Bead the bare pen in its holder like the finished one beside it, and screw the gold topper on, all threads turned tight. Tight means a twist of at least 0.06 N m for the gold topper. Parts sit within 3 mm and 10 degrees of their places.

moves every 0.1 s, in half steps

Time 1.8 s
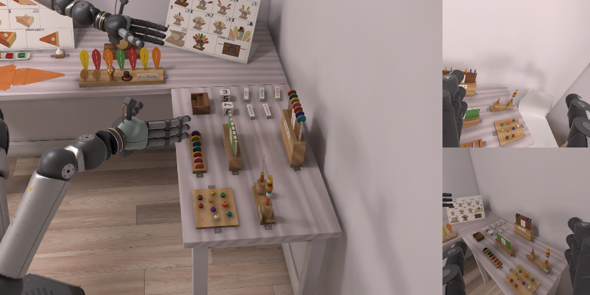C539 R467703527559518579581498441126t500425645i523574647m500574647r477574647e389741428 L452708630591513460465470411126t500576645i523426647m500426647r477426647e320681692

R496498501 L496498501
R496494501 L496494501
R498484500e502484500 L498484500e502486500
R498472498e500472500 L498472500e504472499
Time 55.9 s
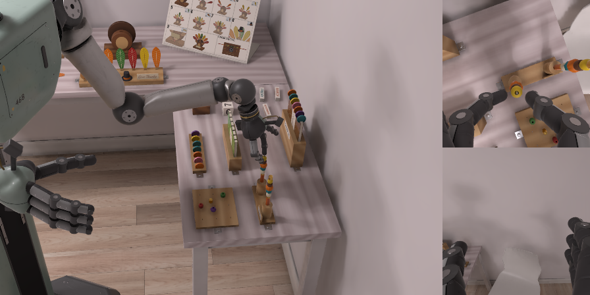C539 R444666427598518513513498401126t500425645i523574647m500574647r477574647e318704414 L539784588531594490468500405023t500521645i523399630m500481647r477401632e436746593

L436508506501500506500
L424524494504502511500i500499499r500497497
L419542481507504517500r500496496
L423554470508502521500t500499500r500497497
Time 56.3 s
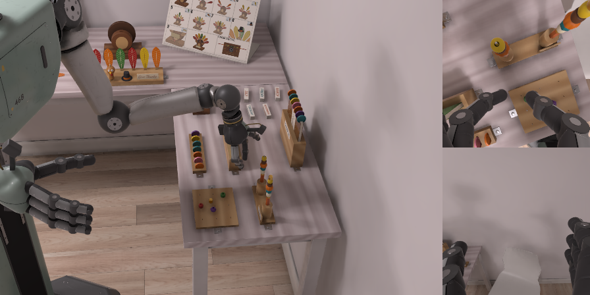C539 R444666427598518513513498401126t500425645i523574647m500574647r477574647e318704414 L523791586522597493466501406023t500521645i523398629m500481647r477400632e426751588

L422560466506502523500
L423558468506504521500
L429554471508504519500r500497498
L434550474507502517500
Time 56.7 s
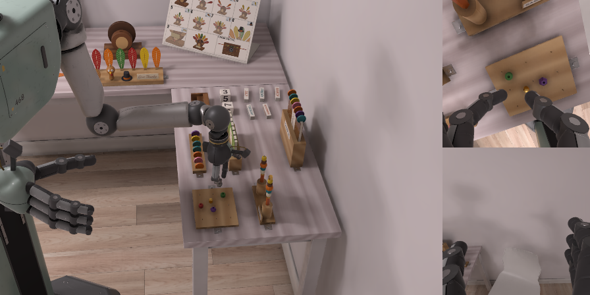C539 R444666427598518513513498401126t500425645i523574647m500574647r477574647e319704414 L507804578507600498464501407022t500520645i523398629m500481647r477400631e417754588

L449538479505502515500r500496497
L465526488502502510500r500498498
L483512495501500506500
L494504499r500499499
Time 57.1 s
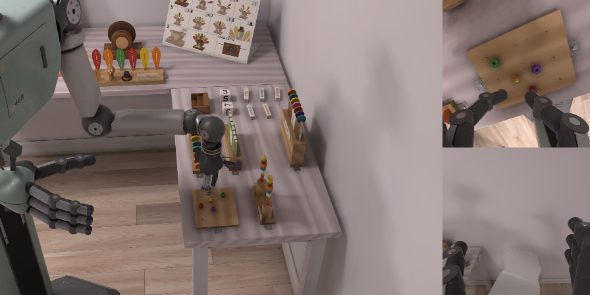C539 R444666427598518513513498401126t500425645i523574647m500574647r477574647e319704414 L500809576501600500464500407022t500520645i523398629m500481647r477399631e414755588

hold
hold
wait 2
L499518504500506500500
L501540506498512500500
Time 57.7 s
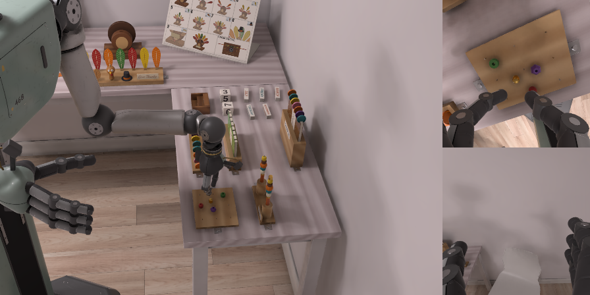C539 R444666427598518513513498401126t500425645i523574647m500574647r477574647e319704414 L501810575501600500462500407022t500520645i523398629m500481647r477398630e414755589

L500546508498512500500
L501540504500508498500
L498536502
L498530502t500497500m500502500r500499499e512498522
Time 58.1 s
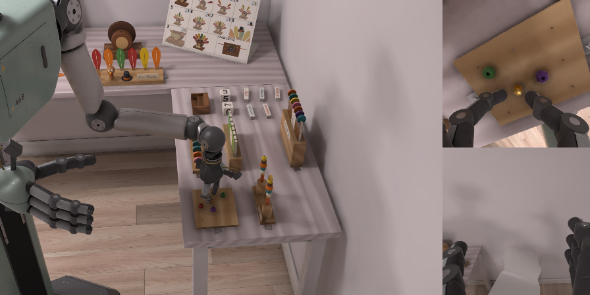C539 R444666427598518513513498401126t500425645i523574647m500574647r477574647e319704414 L501820576501600500456500410022t500520645i523398629m500481647r477398630e415755595

L498516502t500494500m500506500e512496512
L498506500
L498502498t500494500m500506500
L498502498t500494500m500506500
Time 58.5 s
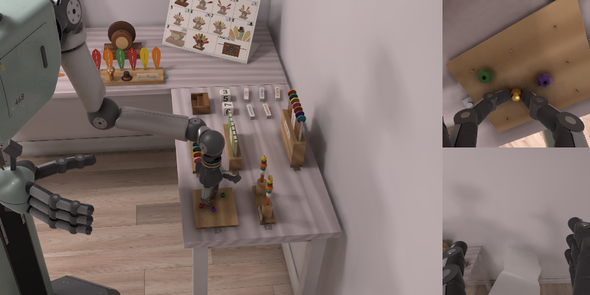C539 R444666427598518513513498401126t500425645i523574647m500574647r477574647e319704414 L501822576501600500457500410012t500515645i523398629m500486647r477399631e416754597

Lt500499499m500501499
Lt500497498i500502502m500506497r500499499
Lt500495497i500505504m500510495r500503502
Li500506505m500509497r500505504
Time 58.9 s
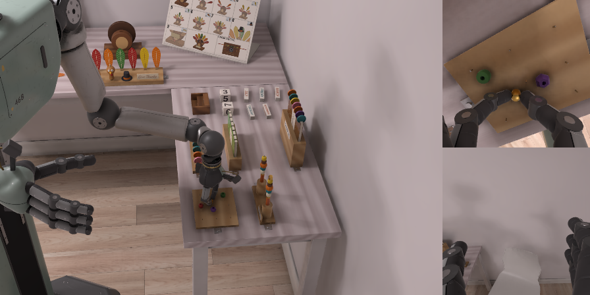C539 R444666427598518513513498401126t500425645i523574647m500574647r477574647e319704414 L501822575501600500457500410009t500514645i523399631m500487646r477401632e416754597

L498496502i500506505r500506504
L498480502i500506505r500503502
L500462502i500507505r500501501
L505456505500498500500i500507504r500499499
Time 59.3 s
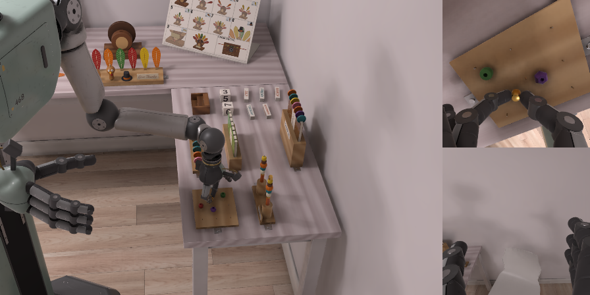C539 R444666427598518513513498401126t500425645i523574647m500574647r477574647e319704414 L501818576501600500457500410009t500513644i523407637m500487647r477410640e416754594

L511456506500494500500i500507504
L518458507500482500500i500507504r500499499
L526458507500472500500r500502501
L533456512500468502500i500505503r500504503
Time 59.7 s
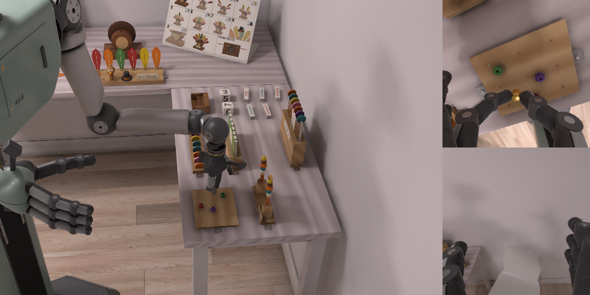C539 R444666427598518513513498401126t500425645i523574647m500574647r477574647e319704414 L505809577501600500468500405009t500513644i523415641m500487647r477409639e418754589

L537450511500466500500
L539446511500464500500
L537446513500464500500r500498499
L537446513500462500500
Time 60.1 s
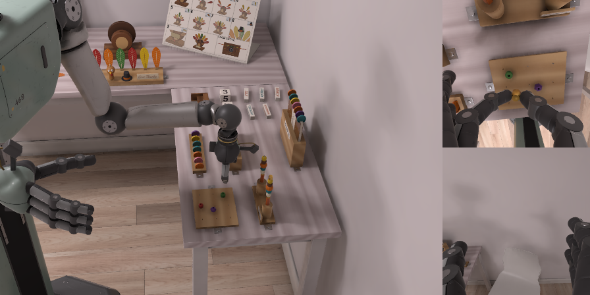C539 R444666427598518513513498401126t500425645i523574647m500574647r477574647e319704414 L513798579501600500494500400009t500513644i523418643m500487647r477412641e425751586

L537448513500464500500
L539446511500464500500
L539446513502464500500
L539448513502464500500
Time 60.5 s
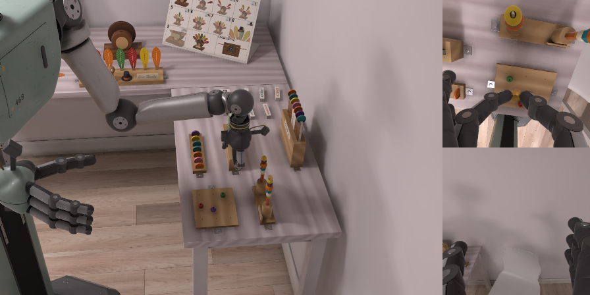C539 R444666427598518513513498401126t500425645i523574647m500574647r477574647e318704414 L521787581501600500522500402009t500513644i523418643m500487647r477411640e433747586

L537452513500464500500
L541460515500464500500
L550468515500464500500
L552482515500466498500
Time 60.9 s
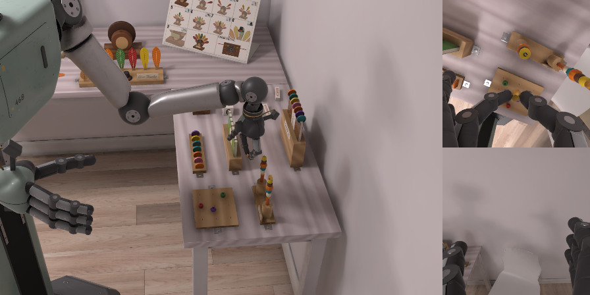C539 R444666427598518513513498401126t500425645i523574647m500574647r477574647e318704414 L531778584500600500547500412009t500513644i523418643m500487647r477411640e443742589

L552492515500470498500
L541496515500476500500
L527498511500484500500
L511498506500492498500
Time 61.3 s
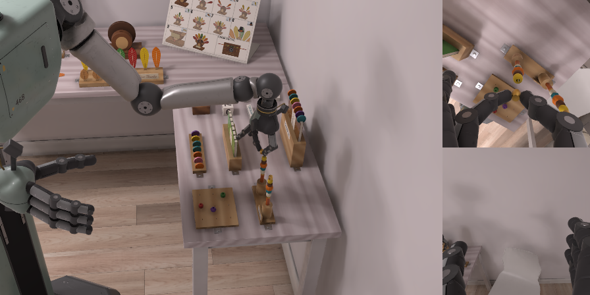C539 R444666427598518513513498401126t500425645i523574647m500574647r477574647e318704414 L540777586500600500563500422008t500513644i523418643m500487647r477411640e451736591

hold
hold
hold
L503506506
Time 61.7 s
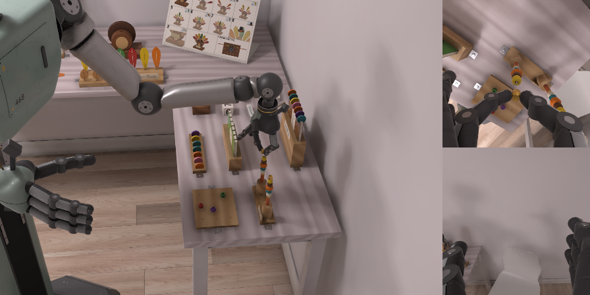C539 R444666427598518513513498401126t500425645i523574647m500574647r477574647e318704414 L540777586501600500564499423008t500513644i523418643m500487647r477411640e451736591

L508512511
L506514511
L501512506
L498510502
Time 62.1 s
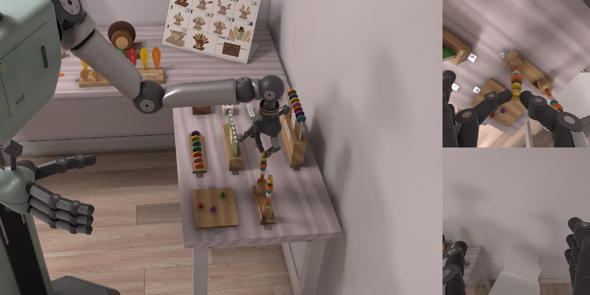C539 R444666427598518513513498401126t500425645i523574647m500574647r477574647e318704414 L542780587501600500563499423008t500513644i523418643m500487647r477411640e452735592

L498510502500504500500
L498506502500522500500
L498502502500544500500
L498502502500574500500
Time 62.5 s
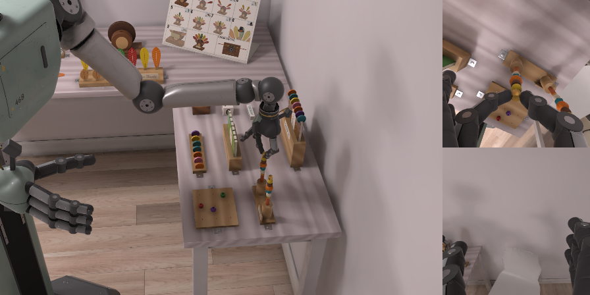C539 R444666427598518513513498401126t500425645i523574647m500574647r477574647e318704414 L542781587501600500550500413008t500513644i523418643m500487646r477411640e452735592

L500502502498596500500e516486499
L500502502498606500500
L498502502500606500500
L498500502500608500500
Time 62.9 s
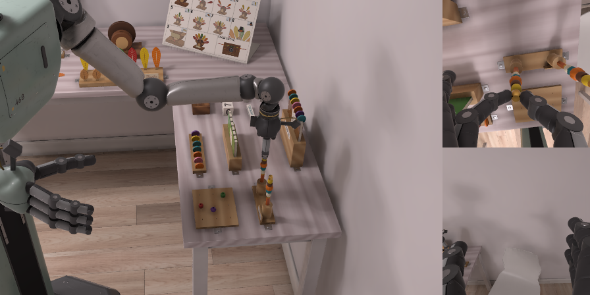C539 R444666427598518513513498401126t500425645i523574647m500574647r477574647e318704414 L542781587501600500479500402008t500513644i523418643m500487646r477411640e455733592

L498500502498606500500e524476508
L498502502498606500500
L498502502500604500500
L498500500500606500500
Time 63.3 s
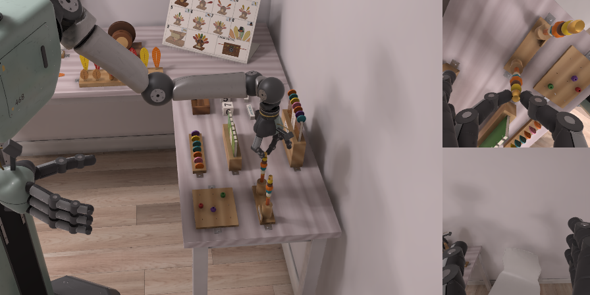C539 R444666427598518513513498401126t500425645i523574647m500574647r477574647e318704414 L542781587501600500415501447008t500513644i523418643m500487646r477411640e459728594

L496500503500606500500
L496500503498608502500e521476514
L496500501498608502500e514484510
L498500500500604500500e505496503
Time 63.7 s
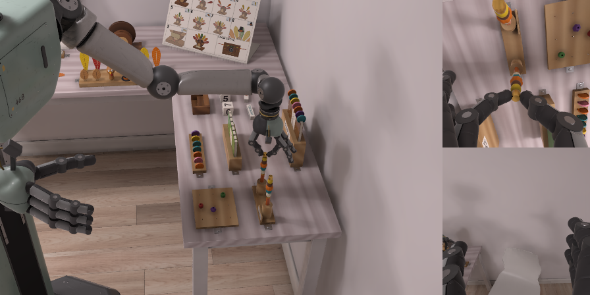C539 R444666427598518513513498401126t500425645i523574647m500574647r477574647e318704414 L542781587501600500403501524008t500513644i523418643m500487646r477411640e462724596

L498500502500600500500e500500502
L496500503500582500500e500498502
L496500501500560500500e500498502
L496500503500532500500
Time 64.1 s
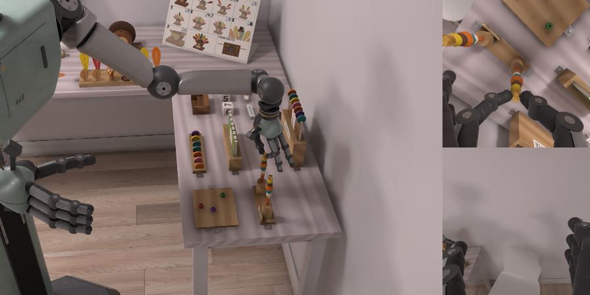C539 R444666427598518513513498401126t500425645i523574647m500574647r477574647e318704414 L542781587501600500434501575008t500514644i523418643m500488646r477411640e462724596

hold
L498500502
hold
hold
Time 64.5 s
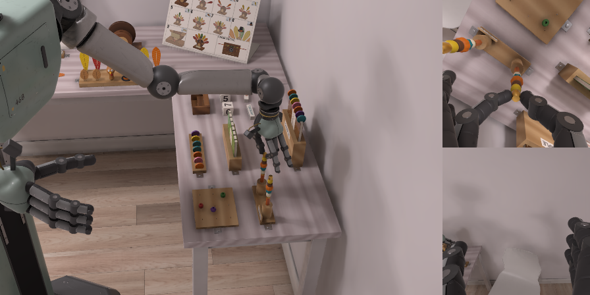C539 R444666427598518513513498401126t500425645i523574647m500574647r477574647e318704414 L542781587501600500438501579008t500514644i523418643m500488646r477411640e462724596

Lt500497499m500507497
L496498503500496500500t500499500m500502499r500499500
L496498503500476500500t500501500m500499500
L498500502500454500500
L498500500500426500500t500501500m500499500r500500501
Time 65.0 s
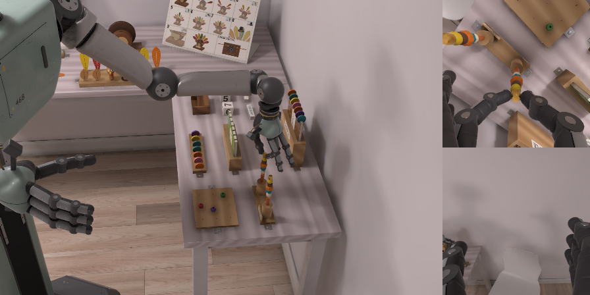C539 R444666427598518513513498401126t500425645i523574647m500574647r477574647e318704414 L542782587501600500426501567011t500515645i523418643m500486647r477411640e461726595

L496500501500406500500t500501500m500499500
L496498501500394500500t500503500m500497500r500501501
L498496502500394500500
L498498502500394500500t500503500i500494497r500495497
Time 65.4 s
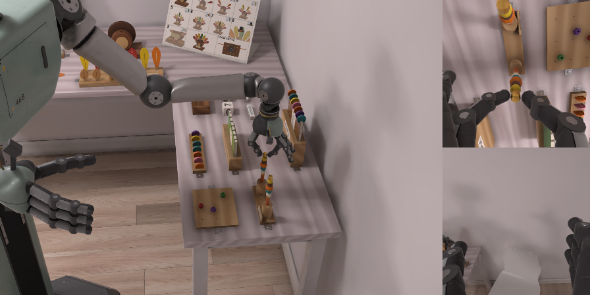C539 R444666427598518513513498401126t500425645i523574647m500574647r477574647e318704414 L542781587500600500400500499015t500517645i523418643m500484647r477412641e456731592

L498500502500394498500i500488492r500494495
L498500502500394498500i500487491m500499500r500489491
L498500502500396500500t500501500i500487491
L498498502500396500500i500492494r500492494
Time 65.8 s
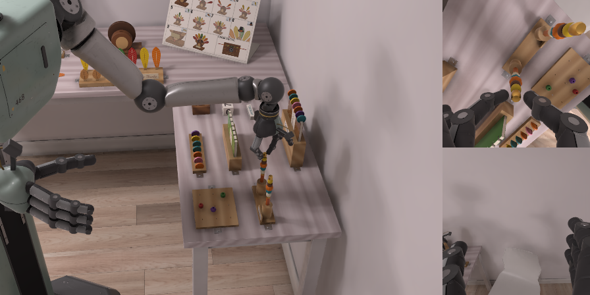C539 R444666427598518513513498401126t500425645i523574647m500574647r477574647e318704414 L542782587501600499430500428018t500519645i523404635m500483647r477407637e453734592

L499498504502396500500i500494495
L499500504502394500500i500496497
L498500502500396500500r500496496
L498500502500394500500r500496496
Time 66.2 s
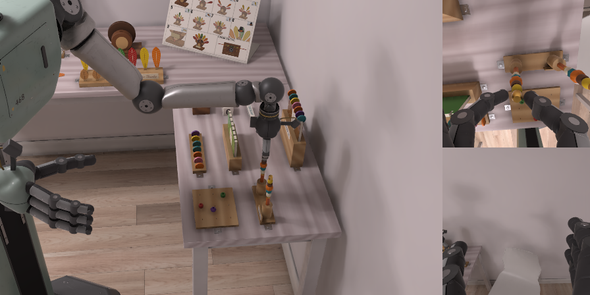C539 R444666427598518513513498401126t500425645i523574647m500574647r477574647e318704414 L542782587501600500502500400019t500519645i523397629m500482647r477402633e451736593

L498498502500396500500
L498498502500396500500r500498498
L498498500500394500500
L498498502500396500500
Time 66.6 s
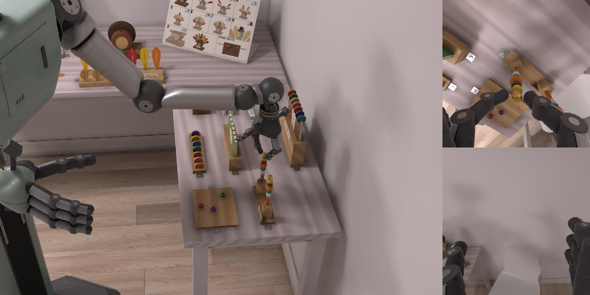C539 R444666427598518513513498401126t500425645i523574647m500574647r477574647e318704414 L542782587501600500572499431019t500519645i523397629m500482647r477403634e452735593

L498498502500394500500r500497498e508492499
L498500502500396502500
L498500502500398502500t500498500m500502500r500494494
L498498502500414500500t500495500m500505500e525476493
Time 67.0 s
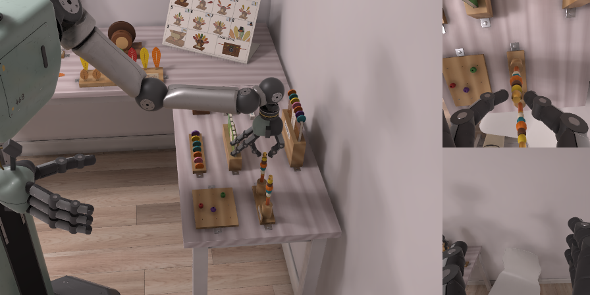C539 R444666427598518513513498401126t500425645i523574647m500574647r477574647e318704414 L542782587501600500600499502019t500519645i523397629m500483647r477401632e454733593

L498498502500440500500m500505500
L498498502500470500500t500495500m500505500
Lt500495500m500505500
Lt500498499m500504498
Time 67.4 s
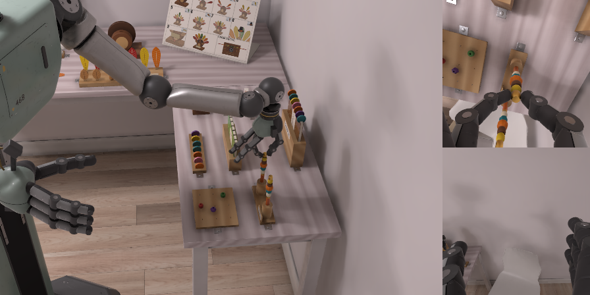C539 R444666427598518513513498401126t500425645i523574647m500574647r477574647e318704414 L542782587501600499595499530010t500514645i523397629m500487647r477398629e457731592

L496500503500500500500t500495497i500502502m500510495r500501501
L498500500500502500500t500491496i500506505m500516493r500504503e507492495
L498498500500520500500t500490496i500508506m500516493r500506505e509490494
L498498502500542500500t500490496i500507506r500506505
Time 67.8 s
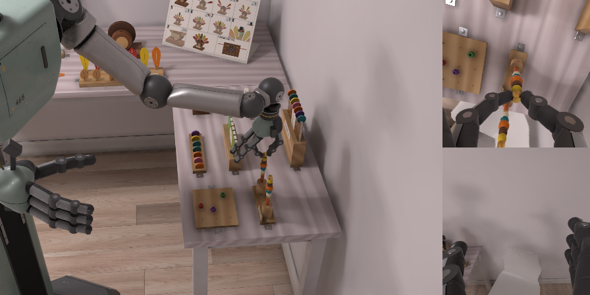C539 R444666427598518513513498401126t500425645i523574647m500574647r477574647e318705414 L542782587501600500597499524008t500514645i523403634m500489646r477401631e457730592

L498498502500570500500i500506505r500506505
L498498502500594500500i500507505r500507505
L496498503500604498500r500507504
L498498502500604498500r500507504
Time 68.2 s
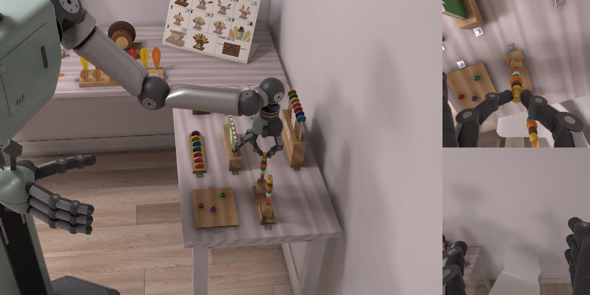C539 R444666427598518513513498401126t500425645i523574647m500574647r477574647e318705414 L542782587501600500593499463008t500514645i523411640m500489646r477409637e455733593

L498498502500606500500i500504502r500506504
L498498502498606500500
L498498502498606500500i500504502r500504503
L498498502500604498500i500505502r500506503
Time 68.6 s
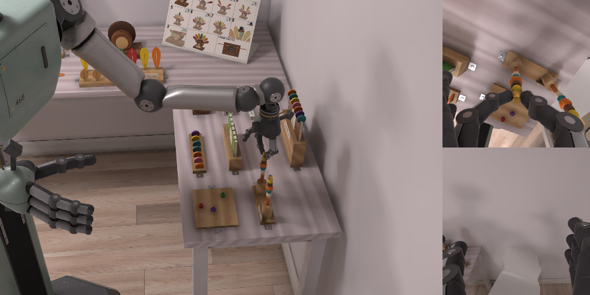C539 R444666427598518513513498401126t500425645i523574647m500574647r477574647e318705414 L542782587500600500547499412008t500514644i523415642m500489646r477414641e453735593

L498498502500606498500i500505502r500506503
L498498500500606500500i500505502r500506503
L498498500498606500500
L498498502498602500500
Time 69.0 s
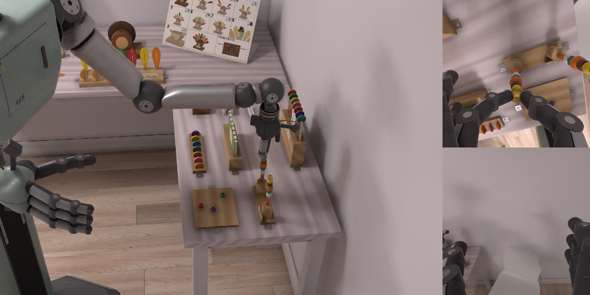C539 R444666427598518513513498401126t500425645i523574647m500574647r477574647e318705414 L542782587500600500461500408008t500514644i523421644m500489646r477421644e452736593

L498498502500604498500
L498498502500606498500
L496498503500606500500
L498498502500604500500
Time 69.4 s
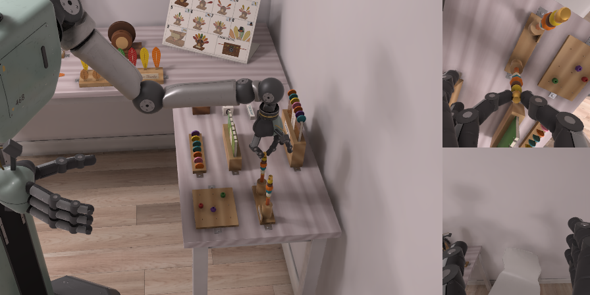C539 R444666427598518513513498401126t500425645i523574647m500574647r477574647e318705414 L542782587501600500407501463008t500514644i523421644m500489646r477422645e452735592

L498498502498606500500
L498498502498606500500e520480500
L498498502500604500500
L498498502500602500500t500492497i500501501m500512496
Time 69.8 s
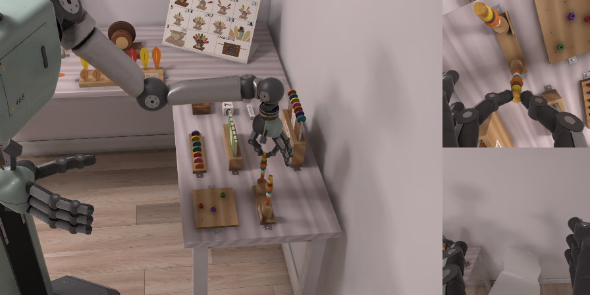C539 R444666427598518513513498401126t500425645i523574647m500574647r477574647e318704414 L542782587501600500409501541008t500514644i523421644m500489646r477422645e455732592

L496498503500584500500t500497499i500501500m500505499
L498498502500560500500t500501500i500500499m500500499
L498500500500512500500i500499500m500500499
L498498500500470500500t500501500i500499500m500499500
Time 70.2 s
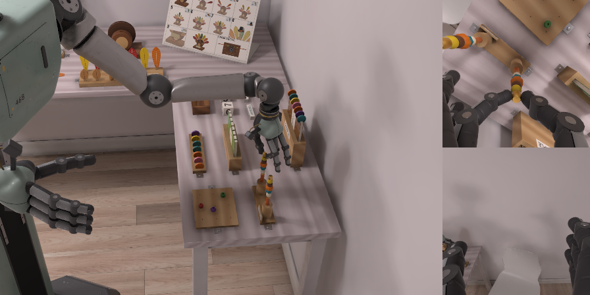C539 R444666427598518513513498401126t500425645i523574647m500574647r477574647e318704414 L542782587501600500433501574011t500515645i523421644m500487646r477422645e457730593

L498498500500430500500t500501500m500499500
L498498502500404500500t500503500m500498500
L496500503498394500500t500504500m500497500
L496498503500392500500t500503500i500499499r500498499
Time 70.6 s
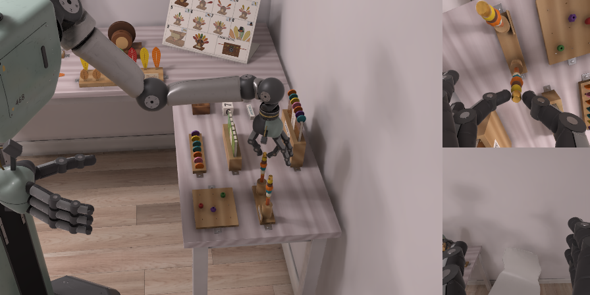C539 R444666427598518513513498401126t500425645i523574647m500574647r477574647e318704414 L542782587501600499402501519015t500518645i523421644m500485646r477422645e454733592

L498498502500392500500t500501500i500488493m500498500r500488494
L500498502500394500500i500483490r500486492
L498500502500392500500i500484490m500499500r500486492
L498500502500394500500i500488491r500487491
